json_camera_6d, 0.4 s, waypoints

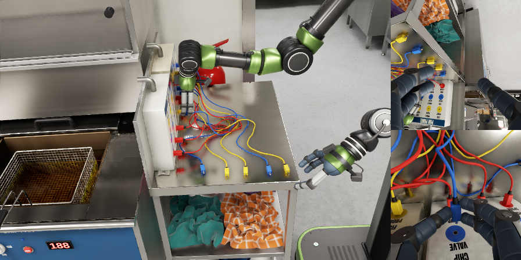R -33 -70 1369, -4 90 44, 8 44 -89, 8, tips 0 -13 144, 12 13 146, -12 12 146. L 291 123 1023, -55 44 71, -43 57 -70, 60, tips 0 39 145, 12 -38 147, -12 -38 147. Base. Camera 878, -9 -80 -60
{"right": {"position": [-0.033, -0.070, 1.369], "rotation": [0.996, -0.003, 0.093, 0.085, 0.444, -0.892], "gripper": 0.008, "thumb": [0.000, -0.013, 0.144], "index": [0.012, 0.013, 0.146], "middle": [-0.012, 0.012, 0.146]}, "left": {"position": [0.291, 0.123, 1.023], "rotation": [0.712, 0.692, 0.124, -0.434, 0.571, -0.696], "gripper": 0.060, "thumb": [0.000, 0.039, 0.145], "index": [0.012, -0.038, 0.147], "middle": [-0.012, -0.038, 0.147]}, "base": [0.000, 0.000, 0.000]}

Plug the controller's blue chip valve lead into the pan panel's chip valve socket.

{"right": {"position": [-0.055, -0.069, 1.371], "rotation": [0.998, 0.018, 0.068, 0.053, 0.451, -0.891], "gripper": 0.000, "thumb": [0.000, 0.004, 0.137], "index": [0.012, -0.003, 0.139], "middle": [-0.012, -0.004, 0.139]}, "left": {"position": [0.291, 0.123, 1.022], "rotation": [0.711, 0.693, 0.123, -0.434, 0.570, -0.697], "gripper": 0.060, "thumb": [0.000, 0.040, 0.146], "index": [0.012, -0.038, 0.147], "middle": [-0.012, -0.039, 0.147]}, "base": [0.000, 0.000, 0.000]}
